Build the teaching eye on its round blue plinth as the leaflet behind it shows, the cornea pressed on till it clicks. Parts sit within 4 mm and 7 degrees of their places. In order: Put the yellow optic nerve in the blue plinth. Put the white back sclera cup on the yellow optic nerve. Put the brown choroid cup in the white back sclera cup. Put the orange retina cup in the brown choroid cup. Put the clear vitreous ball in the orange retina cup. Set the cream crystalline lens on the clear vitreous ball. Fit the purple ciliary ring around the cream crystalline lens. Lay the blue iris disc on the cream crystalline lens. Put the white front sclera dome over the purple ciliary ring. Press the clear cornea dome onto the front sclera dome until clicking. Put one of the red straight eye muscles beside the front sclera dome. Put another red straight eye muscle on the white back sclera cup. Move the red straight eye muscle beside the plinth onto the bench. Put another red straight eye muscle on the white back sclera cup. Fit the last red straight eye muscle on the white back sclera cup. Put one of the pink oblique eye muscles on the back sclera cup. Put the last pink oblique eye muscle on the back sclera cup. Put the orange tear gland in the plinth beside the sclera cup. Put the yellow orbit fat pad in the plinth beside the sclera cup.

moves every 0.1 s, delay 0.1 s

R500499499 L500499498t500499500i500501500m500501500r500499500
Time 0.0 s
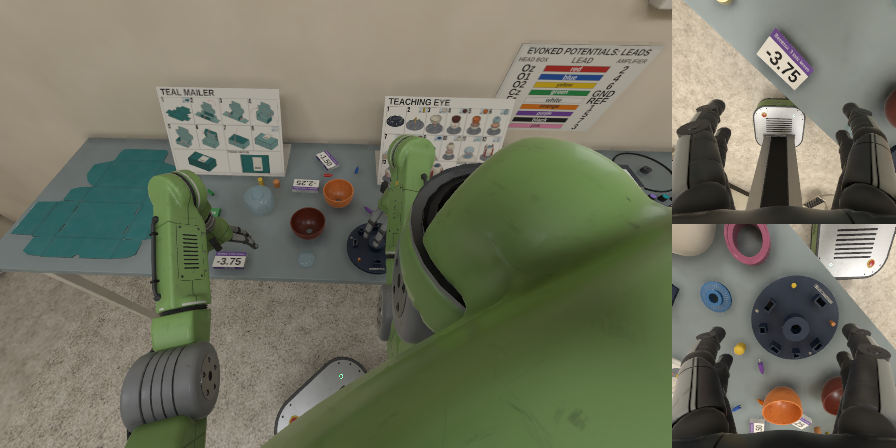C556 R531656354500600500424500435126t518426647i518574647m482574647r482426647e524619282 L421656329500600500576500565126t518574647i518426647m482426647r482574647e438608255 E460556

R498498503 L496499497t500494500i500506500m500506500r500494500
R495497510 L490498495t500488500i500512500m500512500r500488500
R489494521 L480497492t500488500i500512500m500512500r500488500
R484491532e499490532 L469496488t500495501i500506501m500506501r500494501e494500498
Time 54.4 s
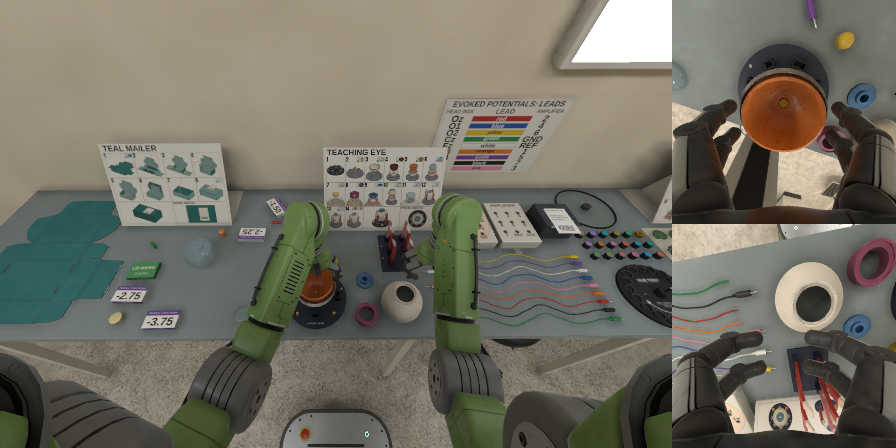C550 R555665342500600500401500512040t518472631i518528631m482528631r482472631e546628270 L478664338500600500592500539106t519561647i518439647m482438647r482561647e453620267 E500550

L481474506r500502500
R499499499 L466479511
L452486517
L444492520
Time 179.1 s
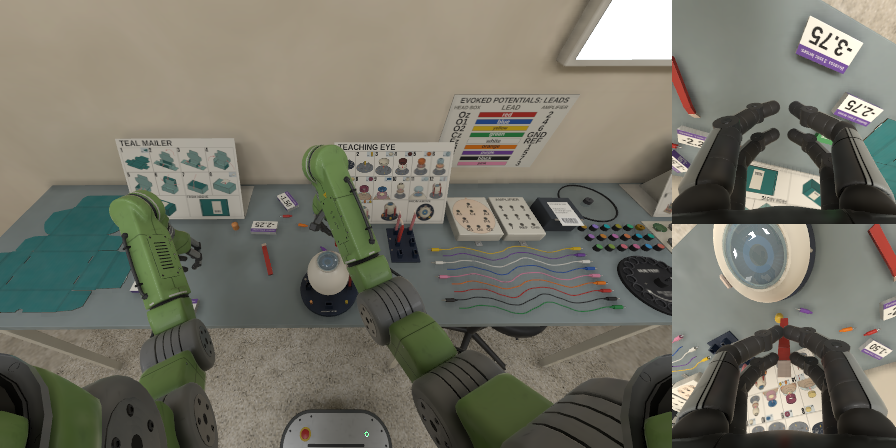C550 R488648368509599513417501556000t519493646i518506646m482514647r482486647e513615297 L386667352496599512406500465009t518512647i518487647m482487647r482512647e424630281 E500550

R460502485501538500500
R464502483501538500500
R467503479501538501500
R472504474501535501500e484492494 Le499500502
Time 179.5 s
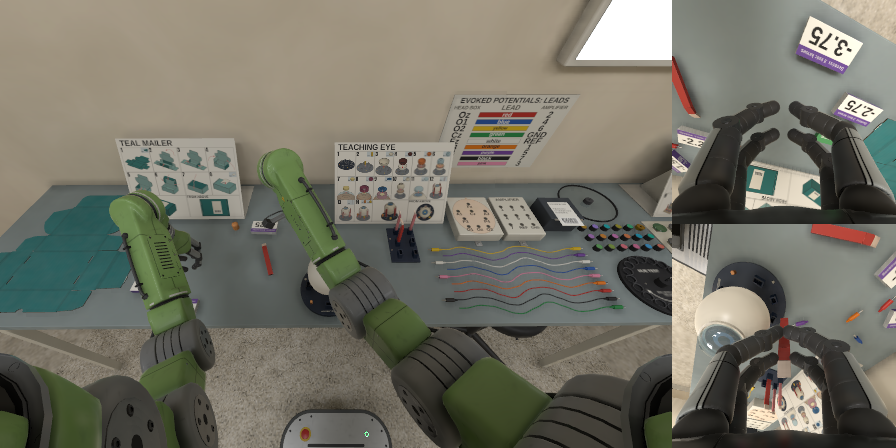C550 R470650362516599506461501592000t519493646i518506646m482514647r482486647e503611298 L386667352496599512406500465009t518512647i518487647m482487647r482512647e424630281 E500550

R479505468501529500500
R489507467500520500500
R502510474500510500500
R510511483
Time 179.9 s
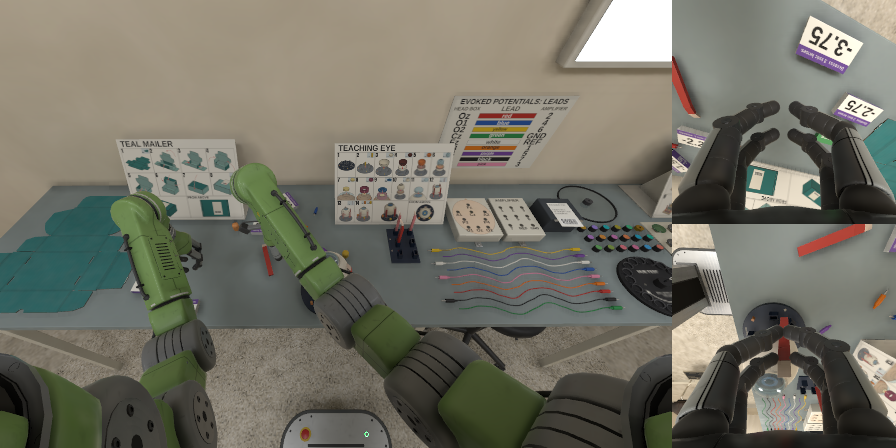C550 R463654350518598501498500600000t519493646i518506646m482514647r482486647e501613291 L386668352496599512406500465009t518512647i518487647m482487647r482512647e424631281 E500550

R512509491
R510505497
R505503500
R502501500
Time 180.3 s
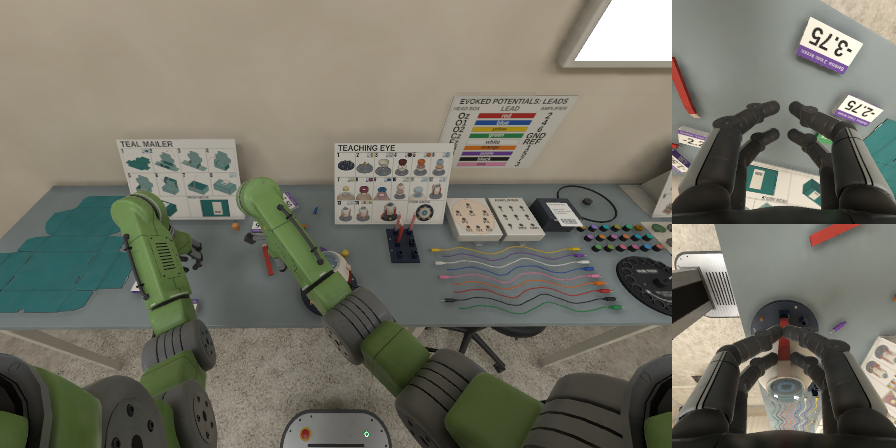C550 R466657347518598501499500600000t519493646i518506646m482514647r482486647e504616289 L386668353496599512406500465009t518512647i518487647m482487647r482512647e424631281 E500550

hold
R502499498
hold
hold
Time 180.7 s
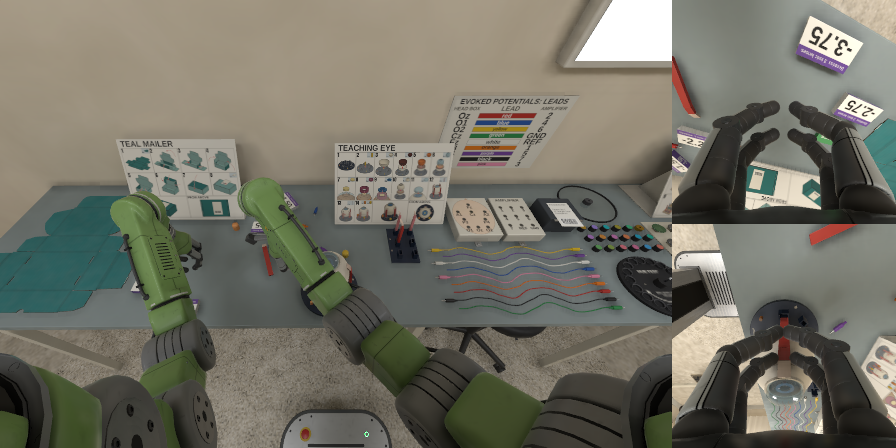C550 R466658347518598500499500600000t519493646i518506646m482514647r482486647e504616289 L386668353496599512406500465009t518512647i518487647m482487647r482512647e424631281 E500550

hold
hold
R502498499 L502498499
hold
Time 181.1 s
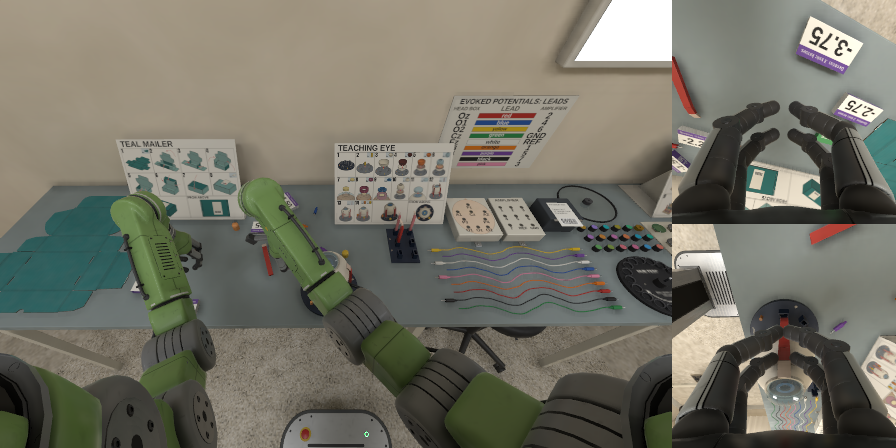C550 R467658347518598500499500600000t519493646i518506646m482514647r482486647e504616289 L386667353496599512407500465009t518512647i518487647m482487647r482512647e424631281 E500550

R502499498
hold
hold
hold
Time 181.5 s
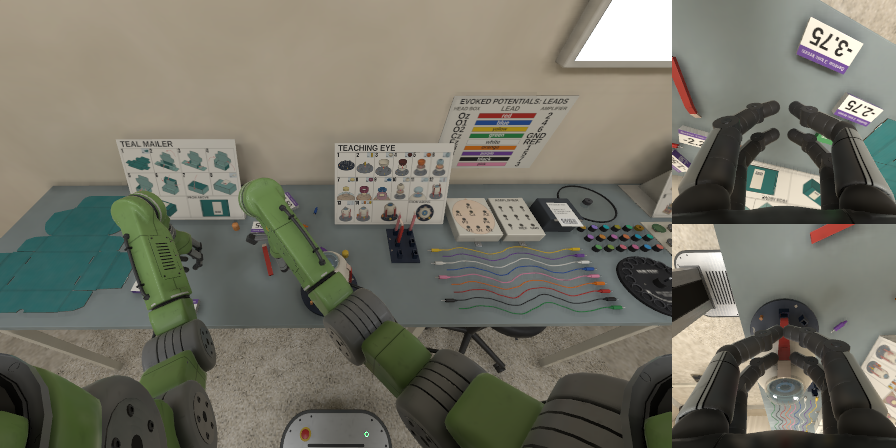C550 R467658347518598500499500600000t519493646i518506646m482514647r482486647e504616289 L386667353496599512406500465009t518512647i518487647m482487647r482512647e424631281 E500550

R500502499
R499505499
R500505498499500500500
hold
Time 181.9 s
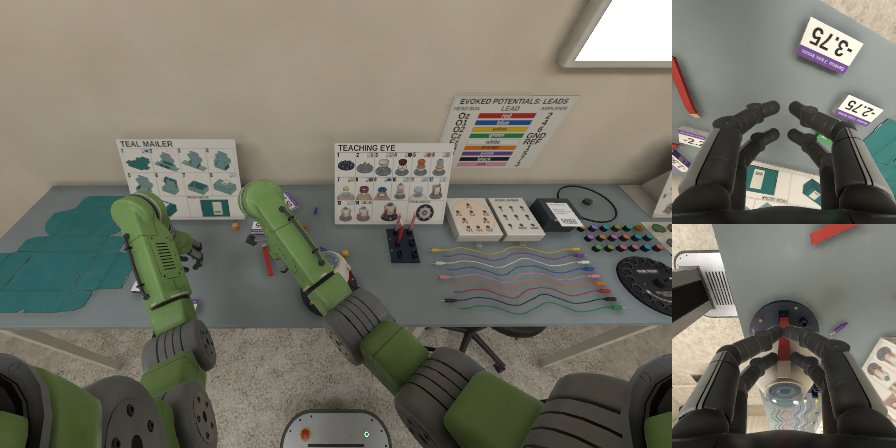C550 R466660347518598500499501600000t519493646i518506646m482514647r482486647e504617290 L386667353496599512406500465009t518512647i518487647m482487647r482512647e424631281 E500550

R501499499500500501500
hold
R502499498
R502499498
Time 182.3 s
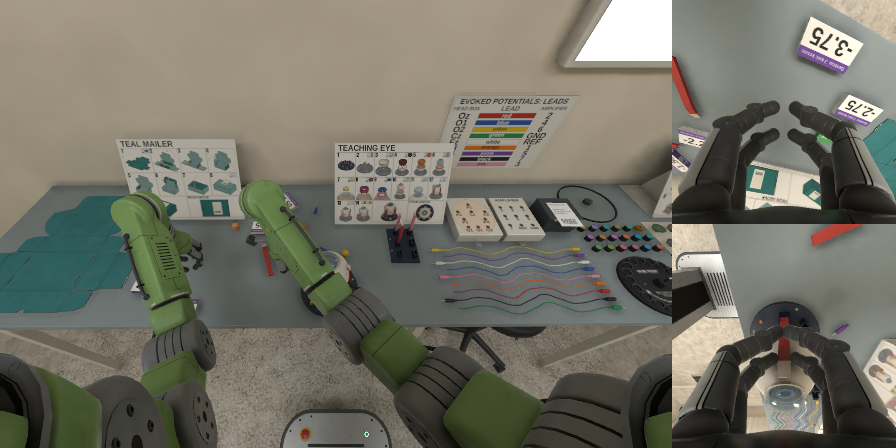C550 R466660347517599499499501600000t519493646i518506646m482514647r482486647e504617290 L386667353496599512406500465009t518512647i518487647m482487647r482512647e424631281 E500550

hold
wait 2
R502500499
R503501499
R503502499
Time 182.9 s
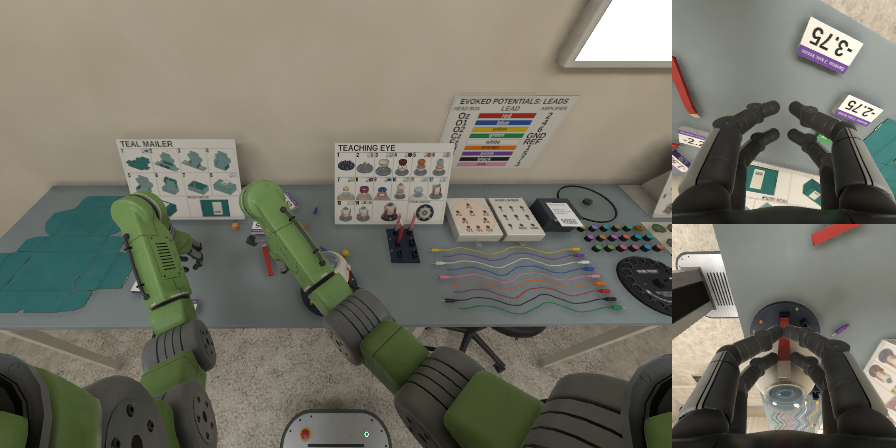C550 R466660347517599499499501600000t519493646i518506646m482514647r482486647e504618290 L386667353496599512406500465009t518512647i518487647m482487647r482512647e424631281 E500550

R502503499
R501503499
R501503498
R501502498
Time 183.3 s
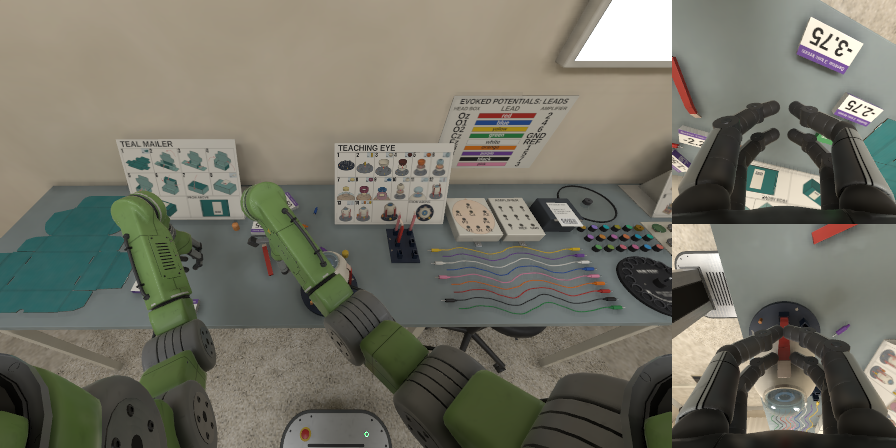C550 R466662347517599499499501600000t519493646i518506646m482514647r482486647e504619289 L386667353496599512406500465009t518512647i518487647m482487647r482512647e424631281 E500550

hold
hold
hold
R502503498 Le499504504
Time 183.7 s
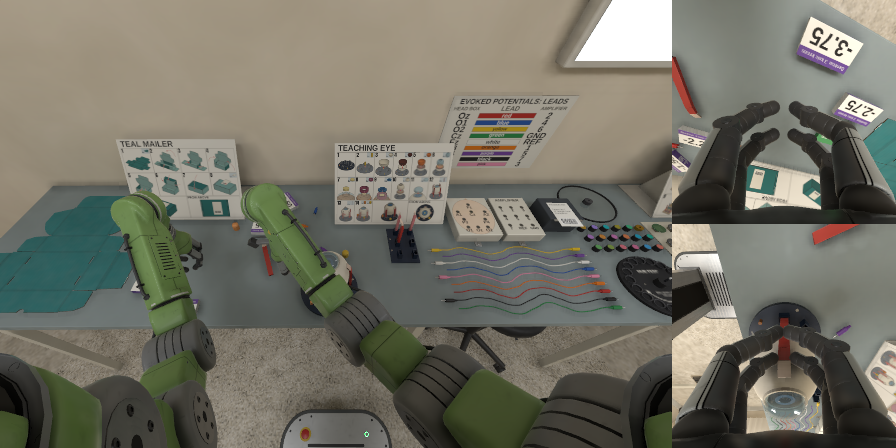C550 R466662347517599500499501600000t519493646i518506646m482514647r482486647e504619289 L386667353496599512406500465009t518512647i518487647m482487647r482512647e424631281 E500550

R503506498500500501500
R503507499
R502506500500500501500
R502505499500500501500
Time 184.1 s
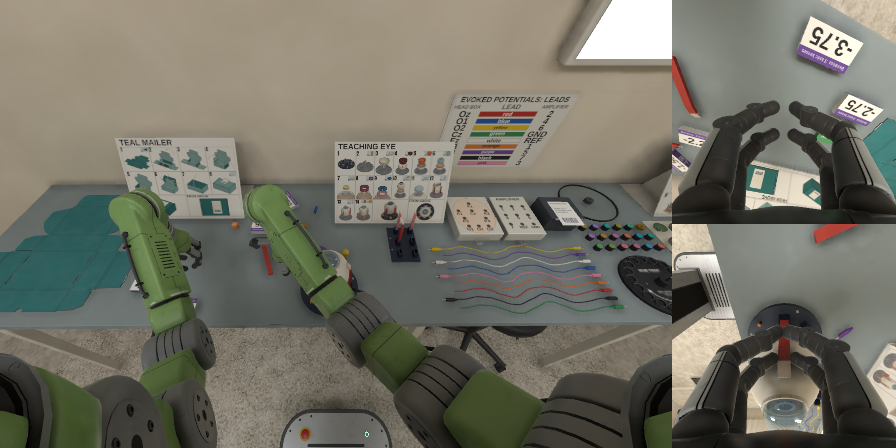C550 R467664347516599499499501600000t519493646i518506646m482514647r482486647e505620289 L386666353496599512406500465009t518512647i518487647m482487647r482512647e424631281 E500550

R502502498 L501499499
Rt500498500i500501500m500497498r500504498
Rt500492501i500508501m500502499r500499499
Rt500488501i500512501m500505500r500495500
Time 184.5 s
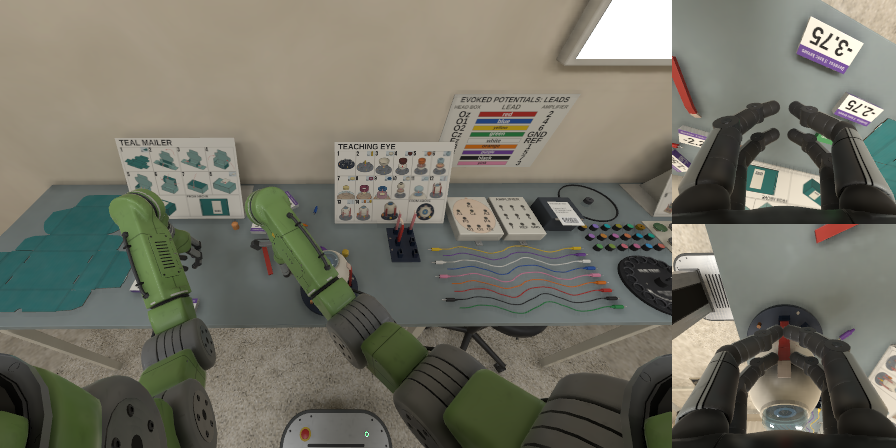C550 R467665347516599499499501600001t519491646i518508646m482515647r482485647e505621289 L386666353496599512406500465009t518512647i518487647m482487647r482512647e424631282 E500550

Ri500512501m500505500r500495500
Rm500504500r500495500
Rr500498500
hold
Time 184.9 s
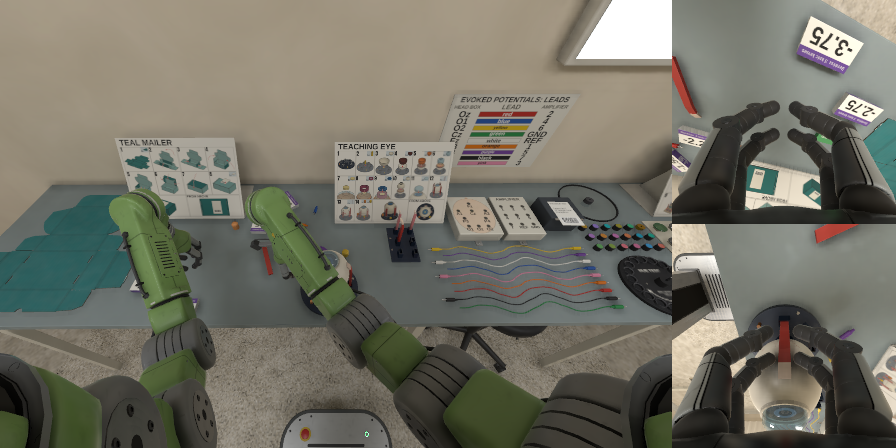C550 R467665347516599499499501600023t519481647i518519647m482520647r482480646e505621289 L386666353496599512406500465009t518512647i518487647m482487647r482512647e424631282 E500550

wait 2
R501492499
R502482499
R503468500500499500500
R506458503500496500500
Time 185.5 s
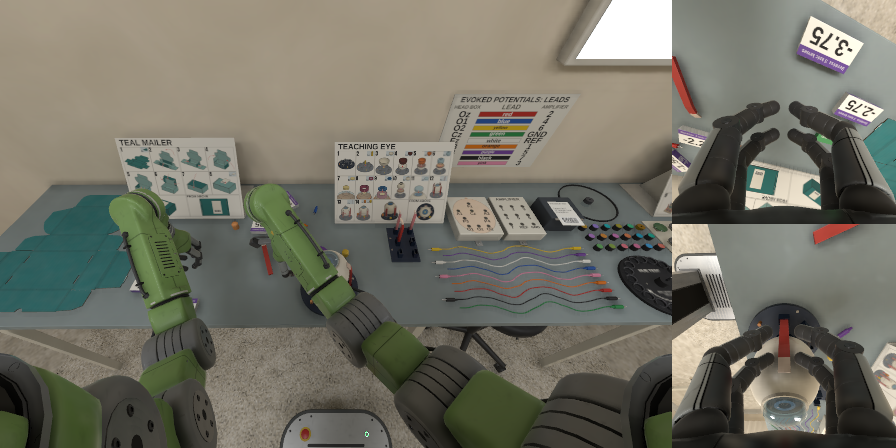C550 R467660347515599499499501600023t519481647i518520647m482520647r482480647e505616289 L386666353496599512406500465009t518512647i518487647m482487647r482512647e424631281 E500550

R512459507500486500500
R518467510500475501500
R524477513500467501500
R529486514500463500500
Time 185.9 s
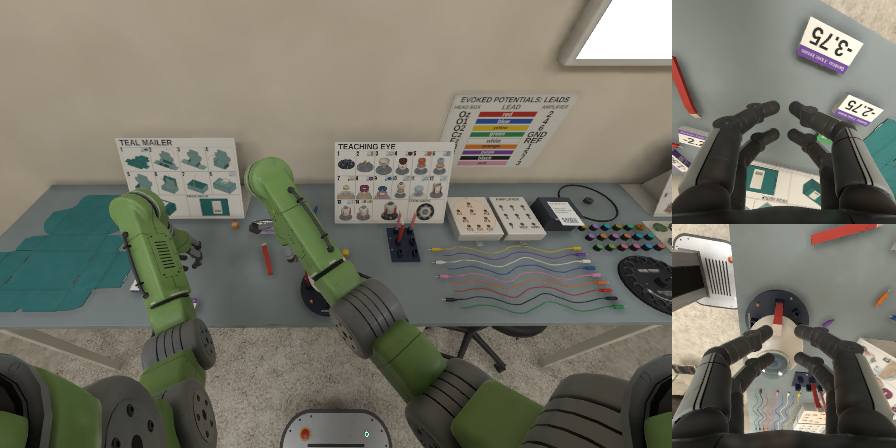C550 R473644351514599504472500596023t519481647i518520647m482520647r482480647e509606290 L386666353496599512406500465009t518512647i518487647m482487647r482512647e424631282 E500550

R533493515500461500500
R535497515500461500500
R536499515500462500500
R537500515500462500500
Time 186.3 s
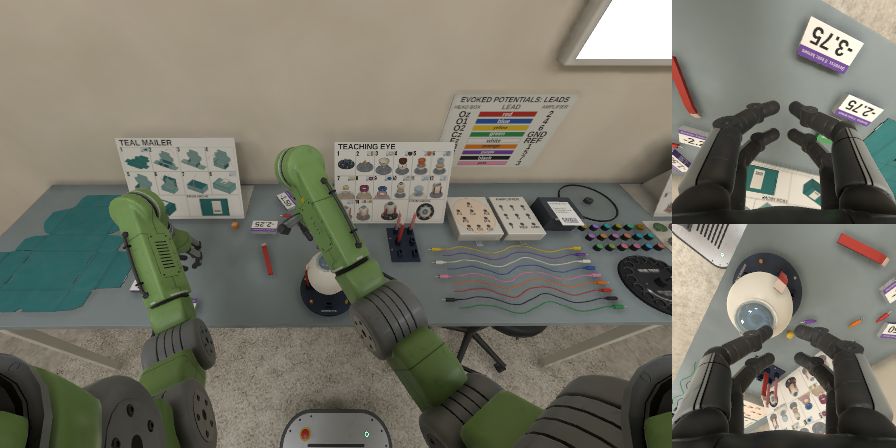C550 R485642357509599510428500570023t519481647i518520647m482520647r482480647e516607289 L386666353496599512406500465009t518512647i518487647m482487647r482512647e424631282 E500550

R537501515500462500500
R537501516500462500500
R537501516500462500500
R537501516500461500500
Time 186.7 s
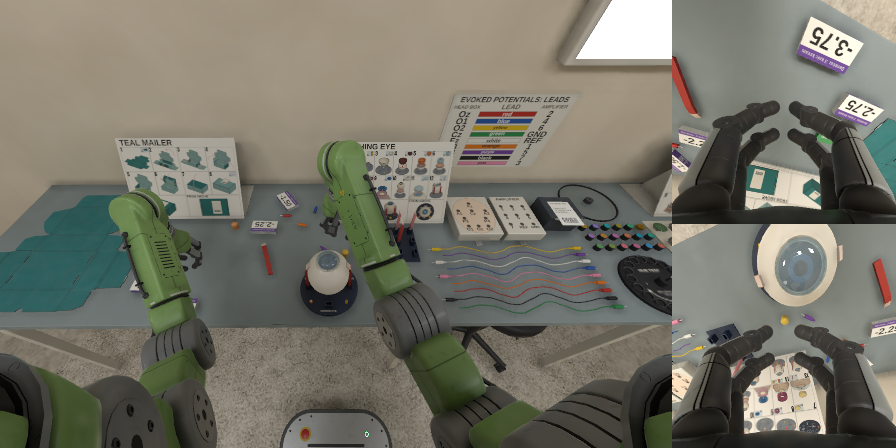C550 R500642365502599513402500519023t519481647i518520647m482520647r482480647e525608289 L386666353496599512406500465009t518512647i518487647m482487647r482512647e423631282 E500550

R538502515500461500500
R538502516500462500500
R537502516500462499500
R537502516500462499500
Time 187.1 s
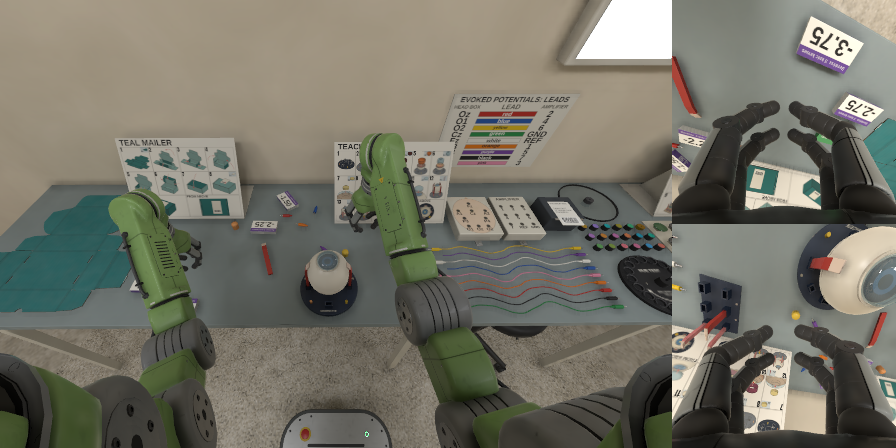C550 R518644373494599511411499455023t519481647i518520647m482520647r482480647e535604295 L386666353496599512406500465009t518512647i518487647m482487647r482512647e423631282 E500550

R537502516501462500500
R537503516501461500500e518471516 Le500501501
R537503515501461499500e517475519
R536503515501462499500e516487523
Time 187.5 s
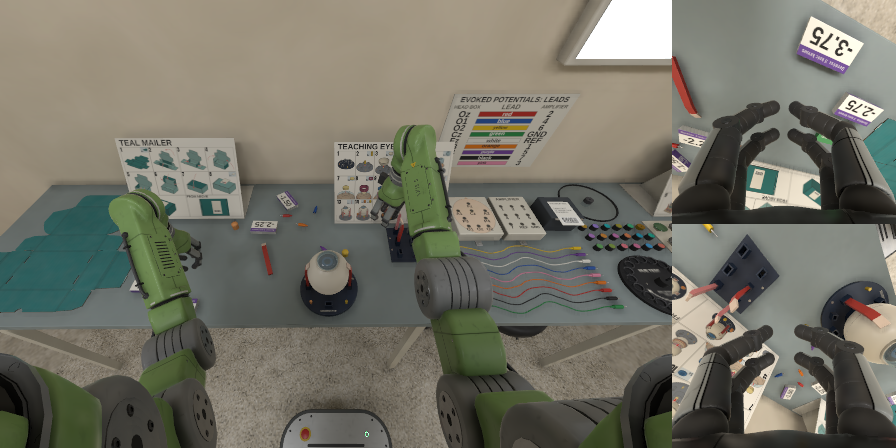C550 R533645381489599505451499413023t519481647i518520647m482520647r482480647e543595302 L386666353496599512407500465009t518512647i518487647m482487647r482512647e423632282 E500550

R536507516501465500500e517495526 Le500497502
R537508516501470500500e518495525
R531514513501481499500e515498519
R523518509501492499500e510503513 Le500498501
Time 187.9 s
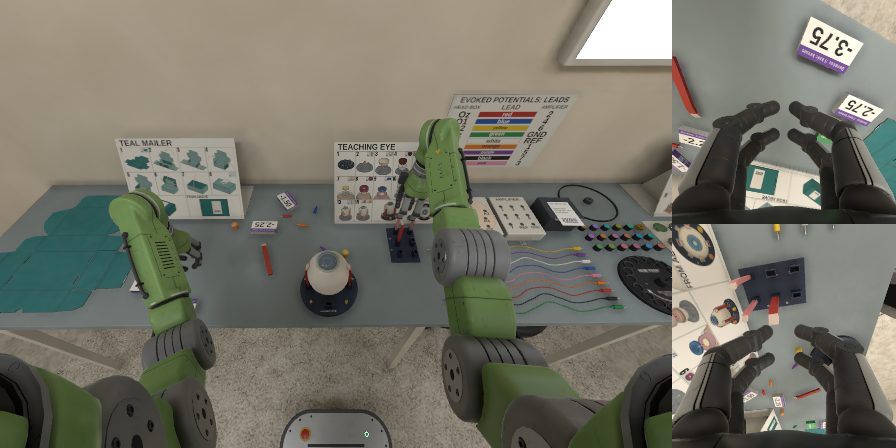C550 R547648387487599500493499400023t519481647i518520647m482520647r482480647e549592310 L386666353496599512406500465009t518512647i518487647m482487647r482512647e423631281 E500550

R512515504
R505511500501500500500
R501508498
hold
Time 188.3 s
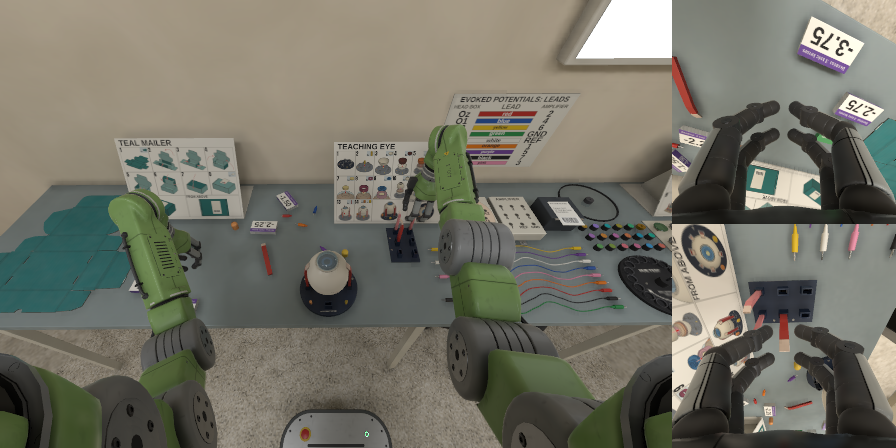C550 R553655390487599499501499400023t519481647i518520647m482520647r482480647e552594313 L386666352496599512406500465009t518512647i518487647m482487647r482512647e423630281 E500550

hold
R500500499
hold
hold
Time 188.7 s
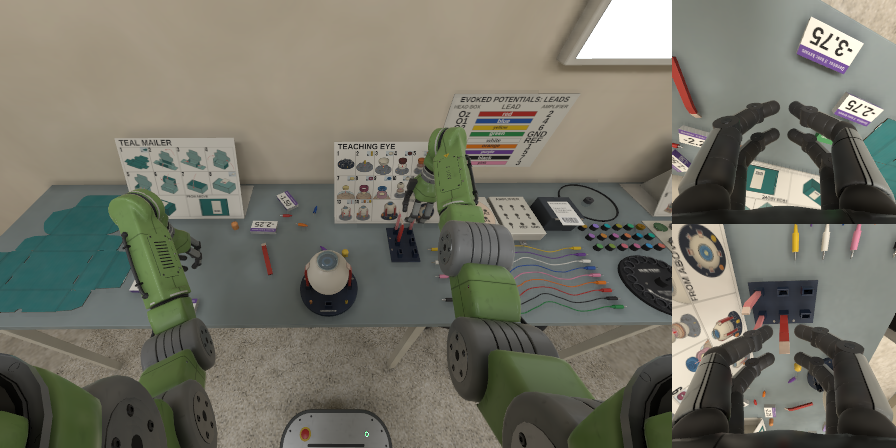C550 R553656390488599499501499400023t519481647i518520647m482520647r482480647e552594313 L386666352496599512406500465009t518512647i518487647m482487647r482512647e423630281 E500550

hold
hold
R500499497
R499499497
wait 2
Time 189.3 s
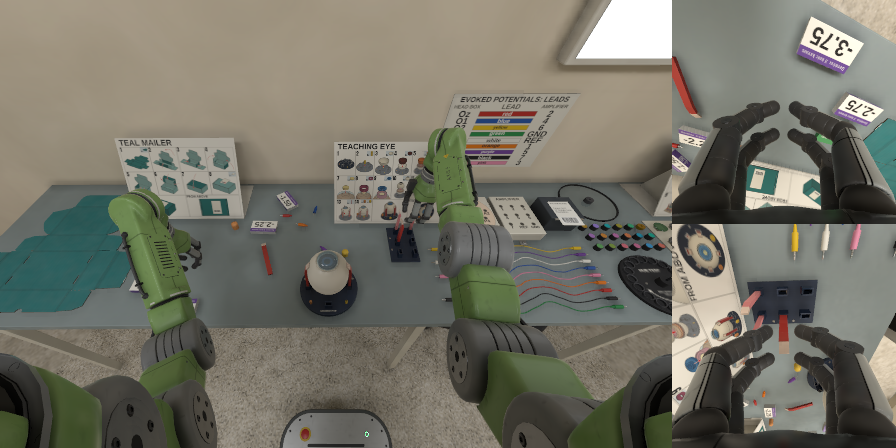C550 R553656390488599499501500400023t519481647i518520647m482520647r482480647e552594313 L386666352496599512406500465009t518512647i518487647m482487647r482512647e423630281 E500550

hold
R500508499
R499517499501499500500
R499522498
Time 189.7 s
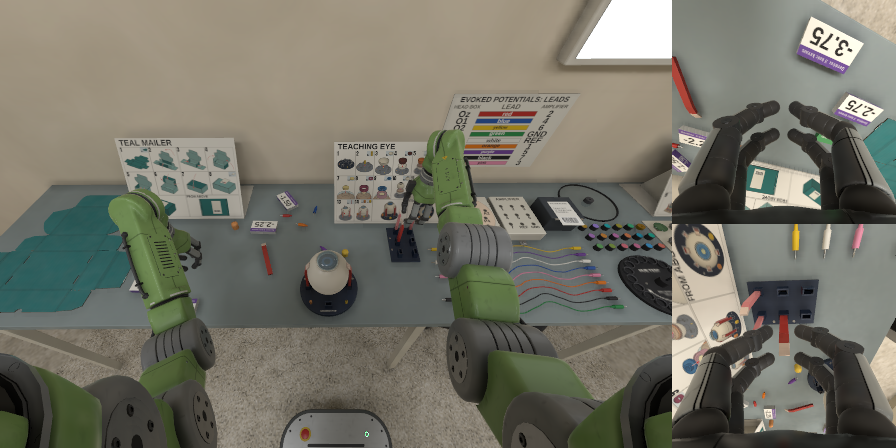C550 R553659390488599500501500400023t519481647i518520647m482520647r482480647e551596313 L386666352496599512406500465009t518512647i518487647m482487647r482512647e423630281 E500550

R500521498
R501515498
R501506498
hold
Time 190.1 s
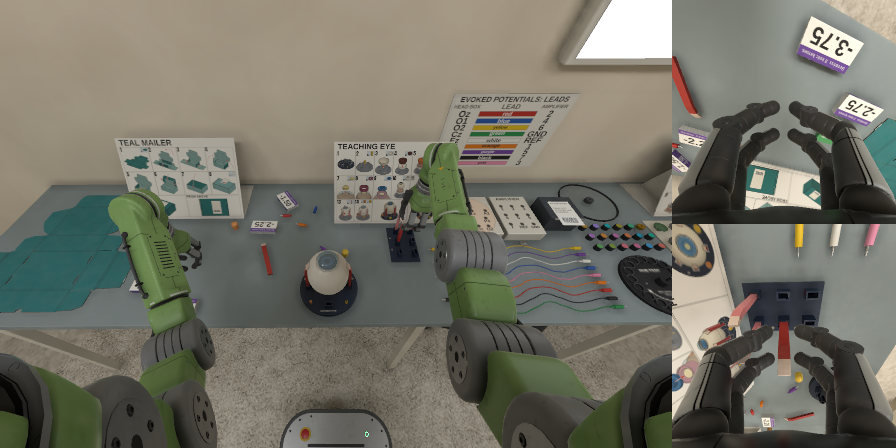C550 R553666390488599500502500400023t519481647i518520647m482520647r482480647e551599313 L386666352496599512406500465009t518512647i518487647m482487647r482512647e423630281 E500550

R500499498
hold
Rt500503500i500497500m500497500r500503500
Rt500505500i500495500m500495500r500505500
Rt500505500i500495500
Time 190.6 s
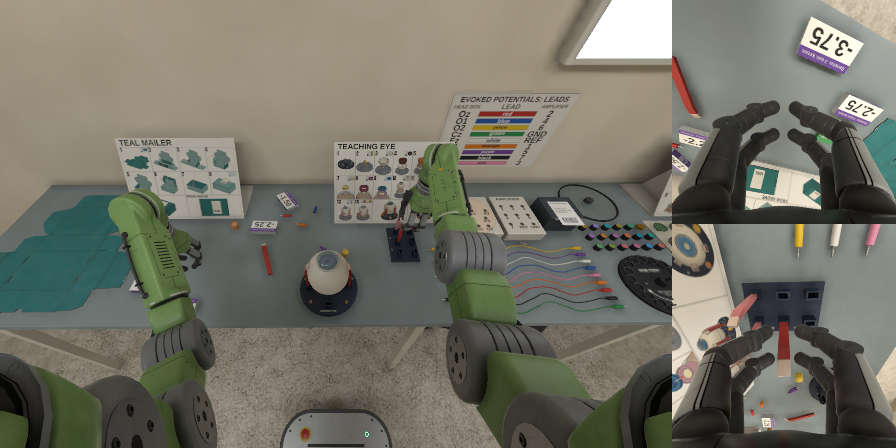C550 R552666390488599500502500400022t519481647i518519647m482520646r482481647e551599313 L386666352496599512406500465009t518512647i518487647m482487647r482512647e423630281 E500550

Rt500505500i500495500m500495500r500505500
Rt500505500i500495500m500495500r500505500
Rt500505500i500495500m500495500r500502500
Rt500505500i500495500m500500499r500500499
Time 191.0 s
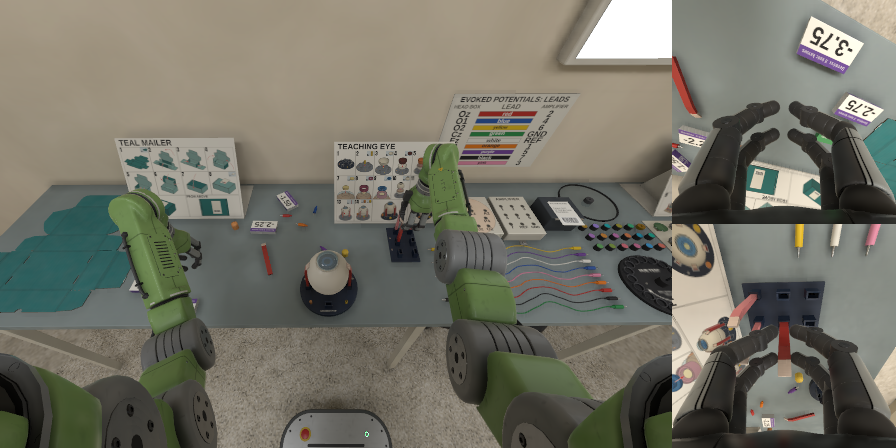C550 R552666390488599500502500400008t519488647i518513647m482515647r482485647e551599313 L386666352496599512406500465009t518512647i518487647m482487647r482512647e423630281 E500550

Rt500505500i500494500m500500499r500500499
Rt500505500i500494500
Rt500501500i500499500m500498500r500502500
Rt500503498i500495497m500493498r500507498
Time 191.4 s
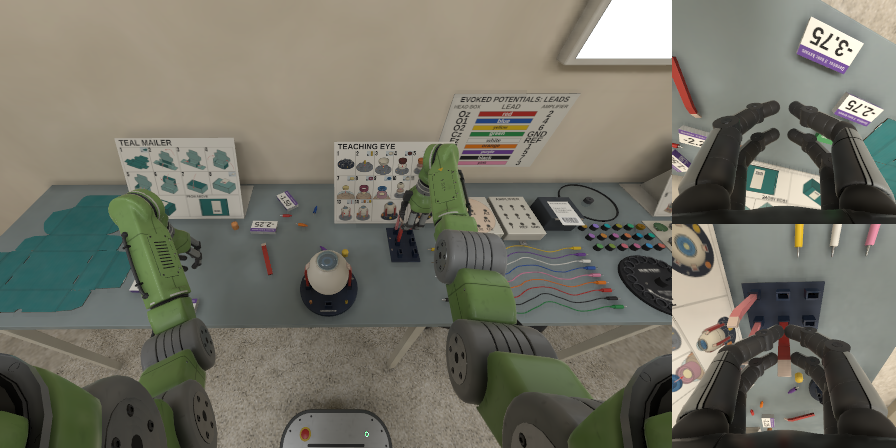C550 R552666390488599500502500400000t519494647i518508647m482515647r482484647e551599313 L386666352496599512406500465009t518512647i518487647m482487647r482512647e423630281 E500550

Rt500506496i500490494m500488496r500512496
Rt500508495i500488493m500486494r500514494
Rt500501499i500497498m500495498r500505498
Ri500498499
R501498499
R501492498
R500483498
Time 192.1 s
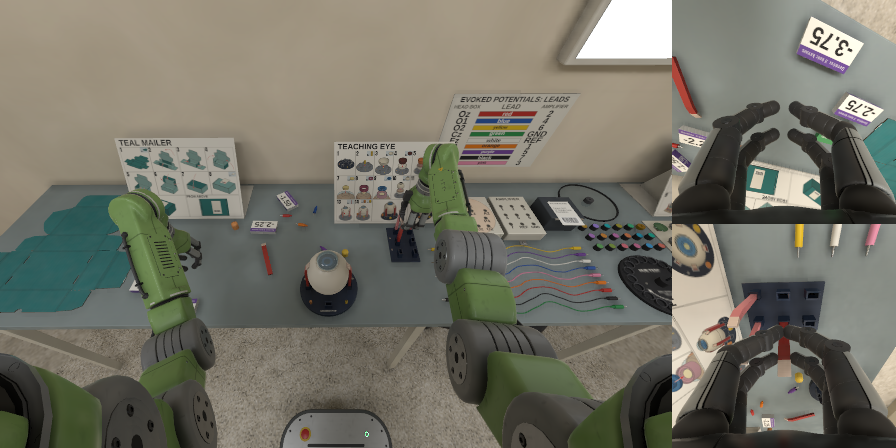C550 R553666390488599500502500400000t519493646i518507646m482514646r482486646e551599312 L386666352496599512406500465009t518512647i518487647m482487647r482512647e423630281 E500550

R499471497
R496463493500501500500
R489462483500507500500i500497499
R482468472499514500500
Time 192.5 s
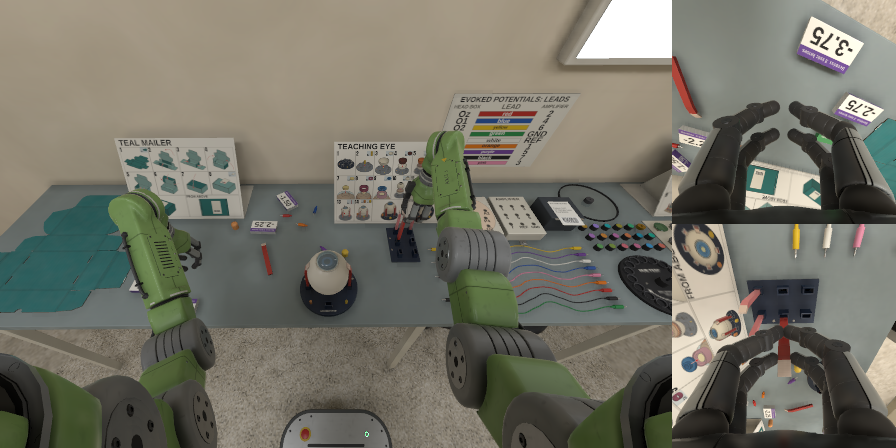C550 R551653388488599501500501400000t519493646i518507646m482514646r482486646e550596309 L386666352496599511406500465009t518512647i518487647m482487647r482512647e423630281 E500550

R476477462499522501500
R471486456499528502500
R469494453499529502500
R467500452499529501500
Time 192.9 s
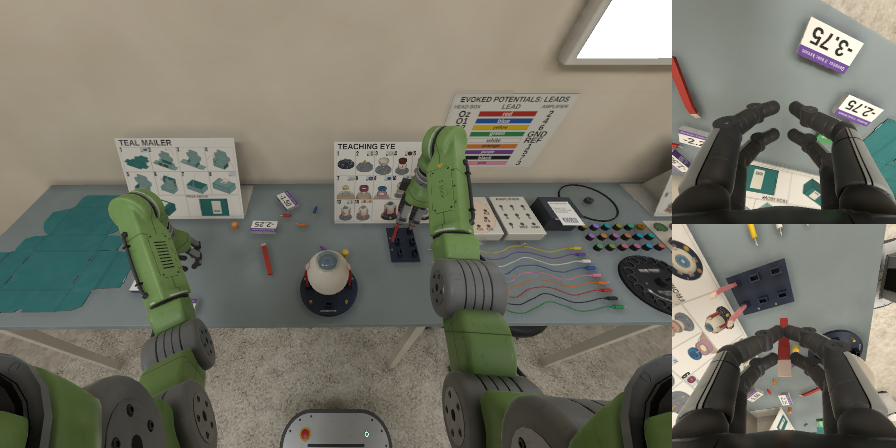C550 R541644372488599506465502406000t519493646i518507646m482514646r482486646e545605291 L386666352496599512406500465009t518512647i518487647m482487647r482512647e423630281 E500550

R467504452498529501500
R466505452498528502500
R466506452499528502500
R466506452499528501500
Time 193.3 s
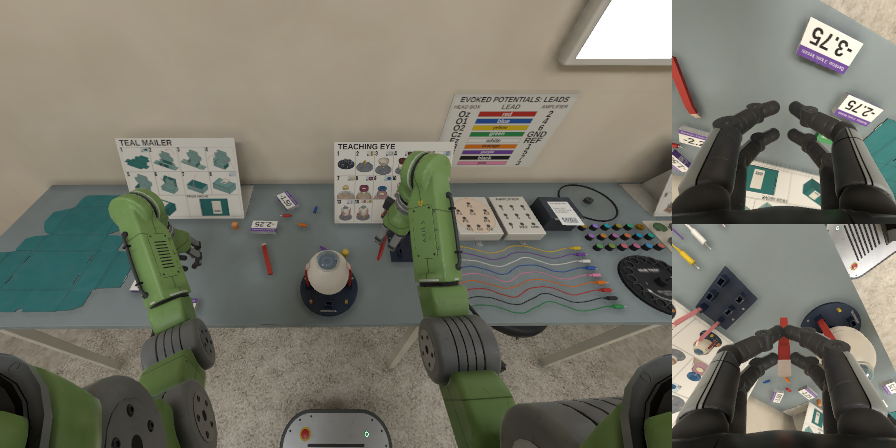C550 R528645355490599511433501426000t519493646i518507646m482514646r482486646e541613277 L386666353496599512406500465009t518512647i518487647m482487647r482512647e423630282 E500550

R465506453499528501500e494513463
R464506454499528501500e496508465
R461506457500529501500e497506471
R458506462500529501500e496504479
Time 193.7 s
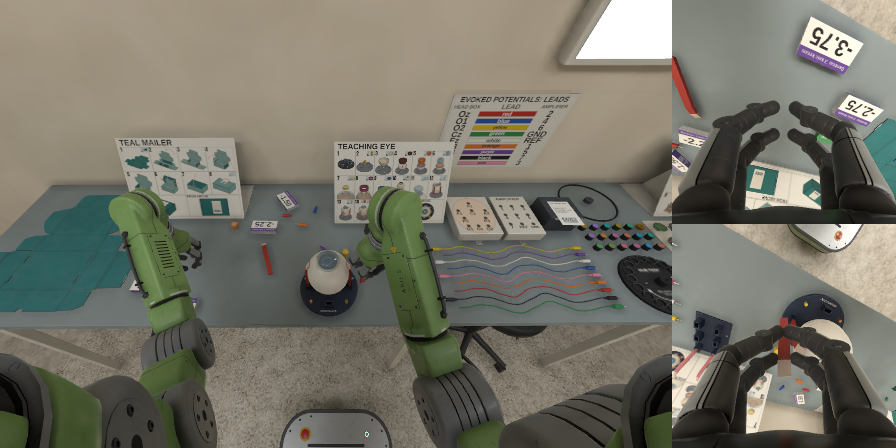C550 R513647335494599515409501459000t519493646i518507646m482514646r482486646e538620260 L386666353496599511406500465009t518512647i518487647m482487647r482512647e423630282 E500550

R457508470500525501500e493501490
R458509479500519501500e490501499
R466512492499511501500
R477513503499504501500
